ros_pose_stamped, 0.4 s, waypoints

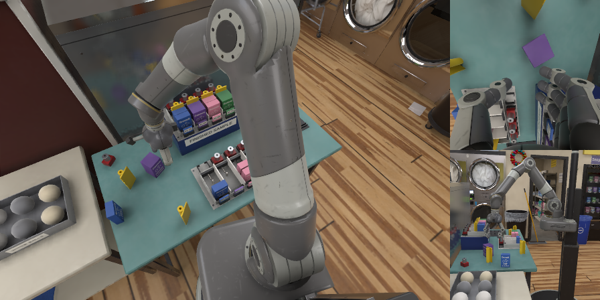R 510 249 1003, 4 6 -100, 98 18 6, 52, tips 0 -39 176, 30 36 178, 0 36 179, -30 36 178. Base. Head -14 56. Camera 9 139 1704, 54 -14 -83, -25 -97 0
pose: {position: {x: 0.5101, y: 0.2494, z: 1.0033}, orientation: {x: -0.638, y: -0.769, z: -0.038, w: 0.003}}
gripper: {position: 0.0518}
thumb: {thumb_x: 0.0000, thumb_y: -0.0387, thumb_z: 0.1762}
index: {index_x: 0.0303, index_y: 0.0360, index_z: 0.1784}
middle: {middle_x: 0.0000, middle_y: 0.0365, middle_z: 0.1785}
ring: {ring_x: -0.0303, ring_y: 0.0361, ring_z: 0.1784}
base: {forward: 0.0000, left: 0.0000, turn_left: 0.000}
head: {pan: -0.252, tilt: 0.978}

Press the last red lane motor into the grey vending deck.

pose: {position: {x: 0.5532, y: 0.3887, z: 1.0073}, orientation: {x: -0.710, y: -0.702, z: -0.052, w: 0.014}}
gripper: {position: 0.0524}
thumb: {thumb_x: 0.0000, thumb_y: -0.0390, thumb_z: 0.1757}
index: {index_x: 0.0303, index_y: 0.0361, index_z: 0.1784}
middle: {middle_x: 0.0000, middle_y: 0.0366, middle_z: 0.1785}
ring: {ring_x: -0.0303, ring_y: 0.0362, ring_z: 0.1784}
